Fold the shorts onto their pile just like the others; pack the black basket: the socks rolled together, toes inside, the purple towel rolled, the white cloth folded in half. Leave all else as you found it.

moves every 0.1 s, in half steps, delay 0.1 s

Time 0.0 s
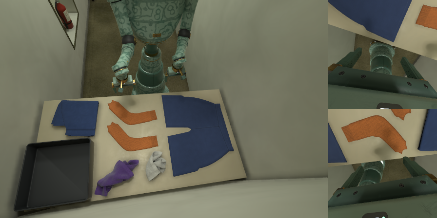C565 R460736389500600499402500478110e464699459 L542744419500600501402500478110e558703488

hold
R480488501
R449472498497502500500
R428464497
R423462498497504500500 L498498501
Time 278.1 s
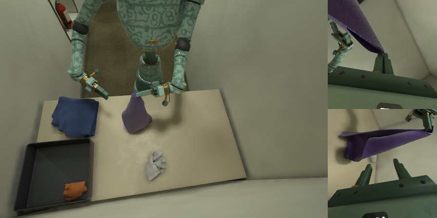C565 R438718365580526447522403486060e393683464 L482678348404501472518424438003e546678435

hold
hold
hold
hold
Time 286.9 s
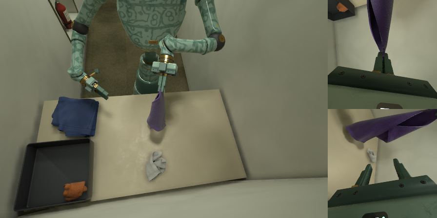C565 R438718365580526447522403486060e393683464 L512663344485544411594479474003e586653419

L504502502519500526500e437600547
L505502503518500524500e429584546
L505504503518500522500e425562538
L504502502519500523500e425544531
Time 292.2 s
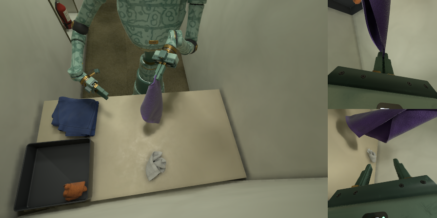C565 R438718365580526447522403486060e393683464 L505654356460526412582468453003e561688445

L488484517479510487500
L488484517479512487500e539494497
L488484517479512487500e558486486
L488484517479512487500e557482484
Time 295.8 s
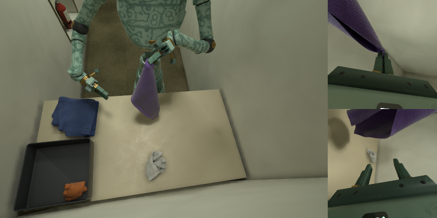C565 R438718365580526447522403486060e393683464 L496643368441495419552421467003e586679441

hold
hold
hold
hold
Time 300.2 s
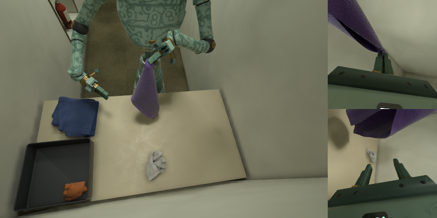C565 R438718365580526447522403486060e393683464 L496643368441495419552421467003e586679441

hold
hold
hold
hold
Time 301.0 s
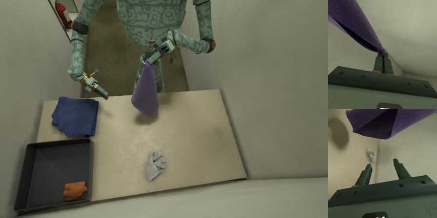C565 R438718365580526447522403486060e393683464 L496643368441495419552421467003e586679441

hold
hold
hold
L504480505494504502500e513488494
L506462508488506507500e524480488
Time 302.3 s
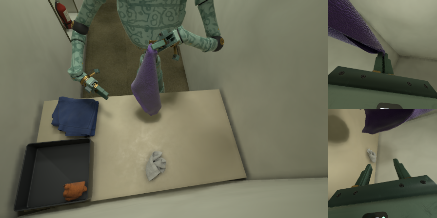C565 R438718365580526447522403486060e393683464 L499624372436470429559422480003e595671437

L507456512485504510500e506488495
L507456512485506507500e503492495
L509456511485506507500e499500498
L508460509486506509500e494504499
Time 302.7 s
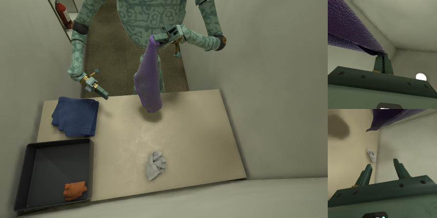C565 R438718365580526447522403486060e393683464 L501613375435458437563424486003e597668435

L505474506489502506500
hold
hold
hold
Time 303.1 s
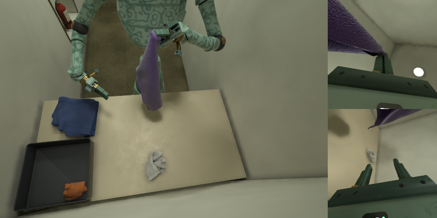C565 R438718365580526447522403486060e393683464 L502610376436453439565425489003e596668435

hold
hold
hold
hold
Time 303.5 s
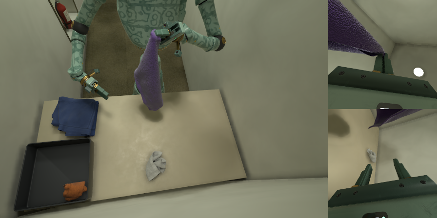C565 R438718365580526447522403486060e393683464 L502610375436453439565425489003e596668435

hold
hold
hold
hold
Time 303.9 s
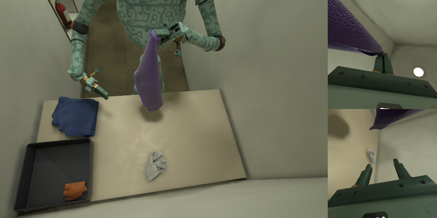C565 R438718365580526447522403486060e393683464 L502610375436453439565425489003e596668435

hold
hold
hold
hold
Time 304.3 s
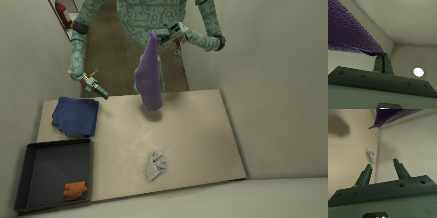C565 R438718365580526447522403486060e393683464 L502610375436453439565425489003e596668435

hold
hold
hold
hold
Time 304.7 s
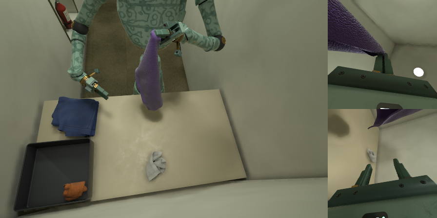C565 R438718365580526447522403486060e393683464 L502610375436453439565425489003e596668435

hold
hold
hold
hold
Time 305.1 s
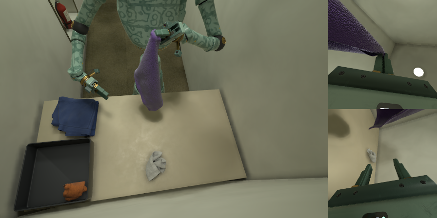C565 R438718365580526447522403486060e393683464 L502610375436453439565425489003e596668435

hold
hold
hold
hold
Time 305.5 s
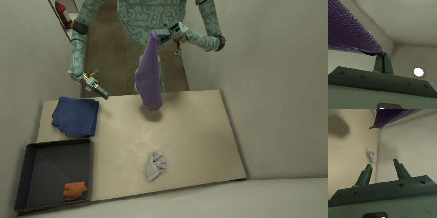C565 R438718365580526447522403486060e393683464 L502610375436453439565425489003e596668435

hold
hold
hold
hold
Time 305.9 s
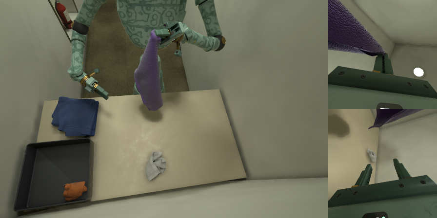C565 R438718365580526447522403486060e393683464 L502610375436453439565425489003e596668435

hold
hold
hold
hold
hold
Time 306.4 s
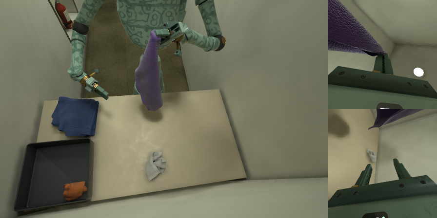C565 R438718365580526447522403486060e393683464 L502610375436453439565425489003e596668435

R500500500502500499500
R501500502505500496500
R503500503508502494500
R504500505514504491500e503502503
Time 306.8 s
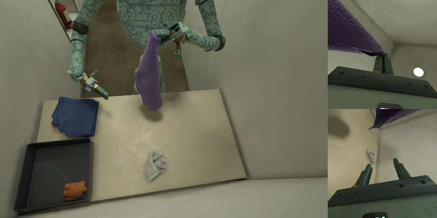C565 R438718365581526447520403483060e393683464 L502610375436453439565425489003e596668435

R505500506518504488500
R506498508523506484500e505504503
R508500506527508483500e507506505
R509500508530508480500e505506503
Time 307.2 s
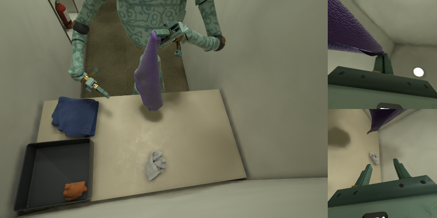C565 R440718367581526448508406466060e394684465 L502610375436453439565425489003e596668435

R509500508536508478500e504504502
R510500510541508474500e505504503
R512500511544510472500e507504505
R510500512547510472500e505504506
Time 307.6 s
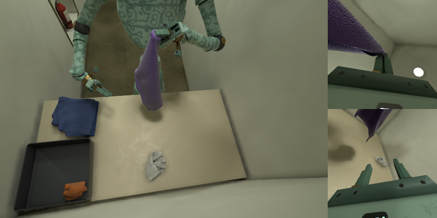C565 R442718368583525450488421440060e395684466 L502610375436453439565425489003e596668435

R511502514550512469500e507506505
R513502513554512468500e508506506
R513500513556512467500e508506506
R514500514560514466500e508506506
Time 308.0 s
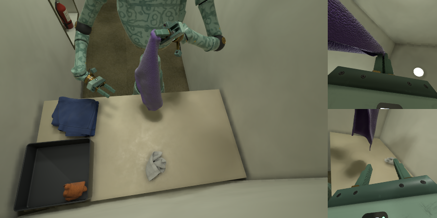C565 R444719371584525453469451419060e396685467 L502610375436453439565425489003e596668435

R514500514564514465500e509506508
R513500515566514464500e509506508
R514502517566516464500e509506508
R514502517569516464500e510506510
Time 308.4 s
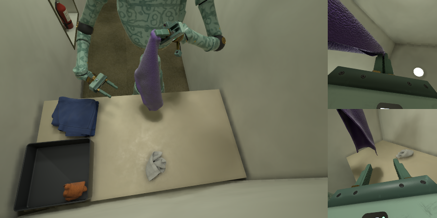C565 R447719374586525455453503412060e398687469 L502610375436453439565425489003e596668435

R514502517572516464500e511506507
R514502517573516463500e511508507
R513502515574516464500e511508507
R514502517574516464500e509506508
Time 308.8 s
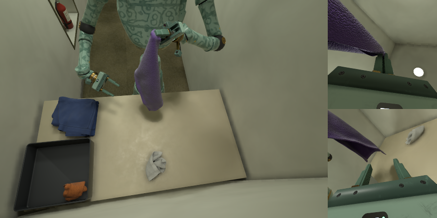C565 R450720378588524459454565440060e401689471 L502610375436453439565425489003e596668435

R513500515573516466500e509504508
R513500515574516467500e511506507
R511502517574516467500e511506507
R511502517573516469500e509506508
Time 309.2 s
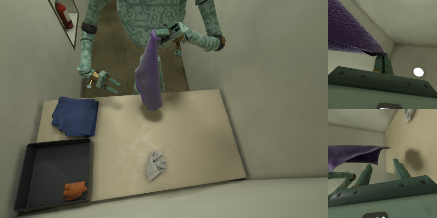C565 R453720381589525461467593484060e402689473 L502610375436453439565425489003e596668435

R511500517571516470500e509506508
R511500514570516471500e509506508
R510502515568516472500e511504507
R509502514566514474500e511504507
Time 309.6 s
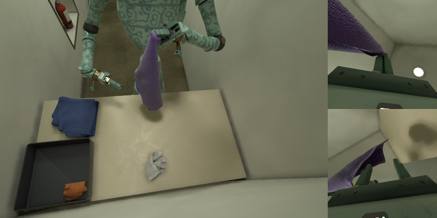C565 R455720384590524464490592537060e404690475 L502610375436453439565425489003e596668435

R509502514563514476500e509504505
R507502512560514479500e508504506
R507500512557512478500e508504506
R507500512553512479500e508504506
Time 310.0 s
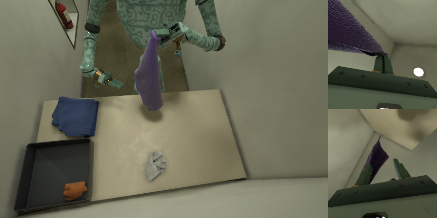C565 R457721387591525466510566575060e406691476 L502610375436453439565425489003e596668435

R506500511550512482500e508502506
R505502509547512485500e507502505
R505502509541510487500e505502506
R505500509537508488500e504502505
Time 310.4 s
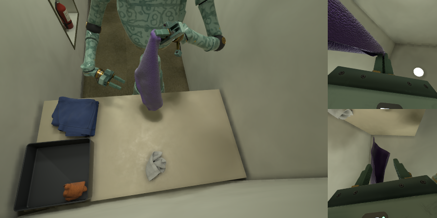C565 R458721389591526468523532592060e408692478 L502610375436453439565425489003e596668435

R504500507532508489500e505502503
R502500506526506491500e505502503
R504500505522504492500
R503500503518504493500e501502502
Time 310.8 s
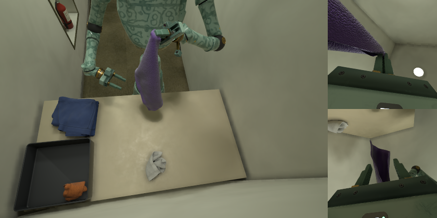C565 R459722390592526469530509595060e409692479 L502610375436453439565425489003e596668435

R500500503512504495500
R500500503507502499500
hold
R500498500500500500500
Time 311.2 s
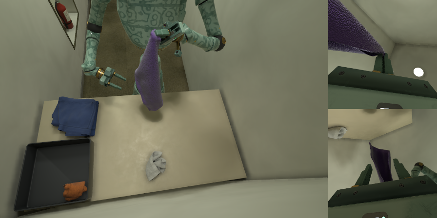C565 R459722391592526469532500595060e409692479 L502610375436453439565425489003e596668435

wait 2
R494464502499502498500
R488428505498502494500e480488517
R485416507498502494500e477484516
R484414506498502494500e472484513
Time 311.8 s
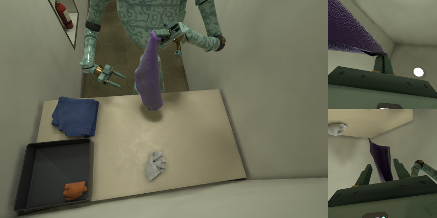C565 R458714391592524468533500594060e406691481 L502610375436453439565425489003e596668435

R485416504496502493500e471482511
R484416503496502493500e471482509 L500498500
R483412504498502491500e469480507
R484412506499502493500e471482506
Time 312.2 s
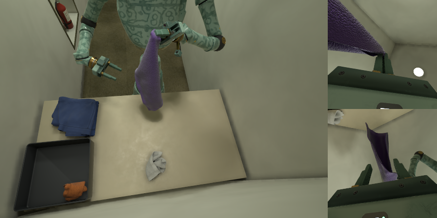C565 R454696392592520466535501594060e400687483 L502610375436453439565425489003e596668435

R485416504498502494500
R487422503496502493500
R491450502
hold
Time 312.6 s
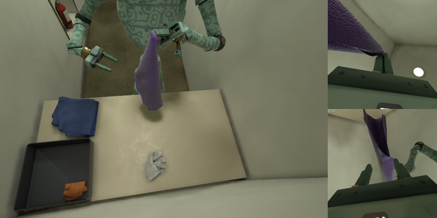C565 R450677393592514464536500593060e393682484 L502610376436453439565425489003e596668435

hold
hold
hold
L506498492500492500500
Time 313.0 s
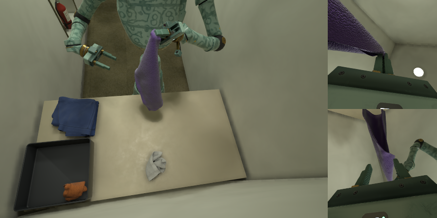C565 R450676393592514464536500593060e393682484 L502610375436453439565425489003e596668435

L513498481500482500500
L515500477500478500500
L515500477500476503500
L515500477500476503500
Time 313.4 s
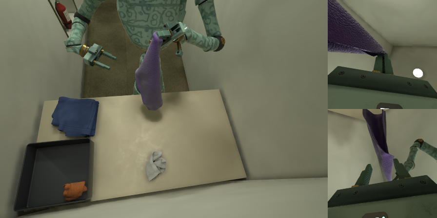C565 R450676393592514464536500593060e393682484 L504610372444454432566425497003e593670434

L515498477500476500500
L516498479500478500500
L518498480500478500500
L516500482500476500500
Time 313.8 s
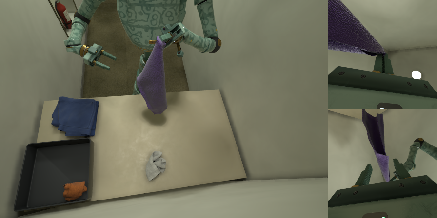C565 R450676393592514464536500593060e393682484 L508610367456454423566425508003e589671434

L513500481500476500500
L513500481500478500500
L514500483498478501500
L514498486498478501500
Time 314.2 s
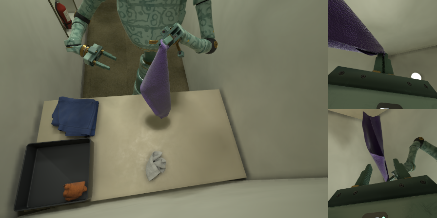C565 R450676393592514464536500593060e393682484 L511610362470454417563425519003e583674433

L514498486500476500500
L513498487500476500500
L511500488500478500500
L511500488500478500500
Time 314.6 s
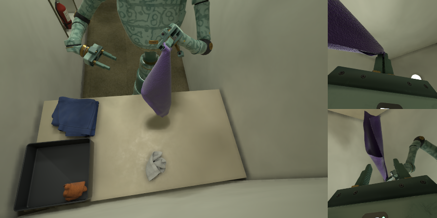C565 R450676393592514464536500593060e393682484 L513610360482453413560425528003e578675433

L511500488500476500500
L511500488501476502500
L511498491498478501500
L509498492498478501500
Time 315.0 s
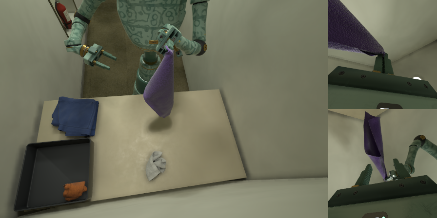C565 R450676393592514464536500593060e393682484 L516610357498454411554425538003e570677432

L509498492500478500500
L509500492500476500500
L509500492500476500500
L511500494500478500500
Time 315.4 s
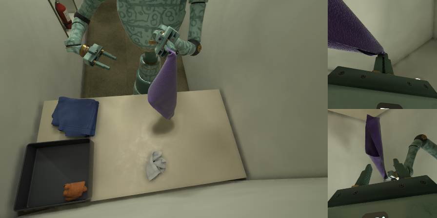C565 R450676393592514464536500593060e393682484 L518610355512453412547425547003e561678433

L511498494500478500500
R501498502 L511498494500478500500
L509498495500476500500
L509500495500476500500
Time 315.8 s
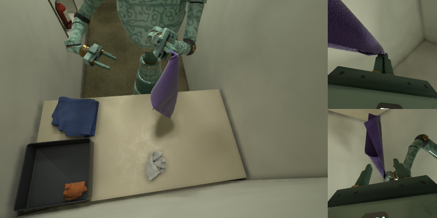C565 R450676393592514464536500593060e393682484 L520610353529454416537425554003e552677432

L507500496500478500500
L507498496500478500500
L507498496500478500500
L507500496500478500500
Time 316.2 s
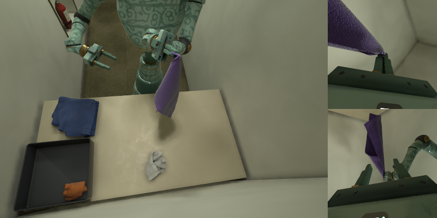C565 R450676393592514464536500593060e393682484 L521610352541454421529425559003e546676432

L507500499500478500500e481484490
L506500501500478500500e489478483
L506498501500478500500e492474478
L506498501500476500500e492472478
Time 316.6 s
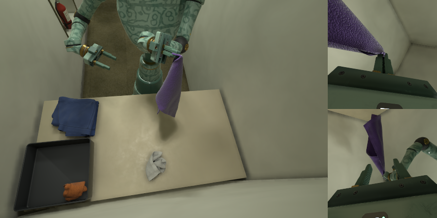C565 R450676393592514464536500593060e393682484 L523610352555454430518425564003e541671429

L506500501500478500500e492474481
L503500500500486500500
L501498502
hold
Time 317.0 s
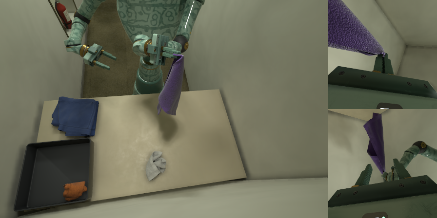C565 R450676393592514464536500593060e393682484 L524610352563453438509425565003e540668426

hold
hold
hold
hold
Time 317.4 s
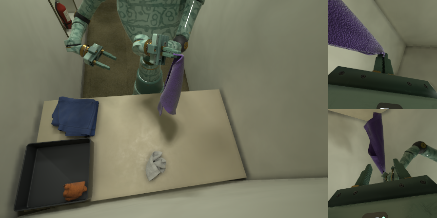C565 R450676393592514464536500593060e393682484 L524610352563454438509425565003e540668426

hold
hold
hold
hold
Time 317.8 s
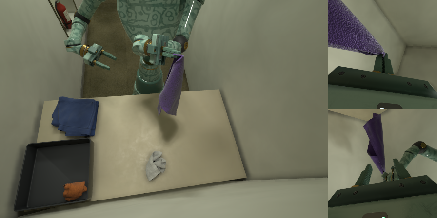C565 R450676393592514464536500593060e393682484 L524610352563454438509425565003e540668426

hold
hold
hold
hold
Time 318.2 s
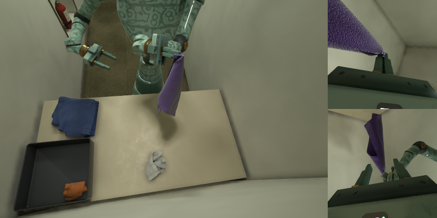C565 R450676393592514464536500593060e393682484 L524610352563454438509425565003e540668426

hold
hold
hold
hold
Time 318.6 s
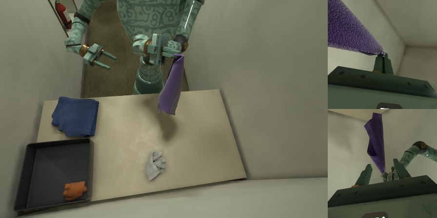C565 R450676393592514464536500593060e393682484 L524610352563454438509425565003e540668426

hold
hold
hold
hold
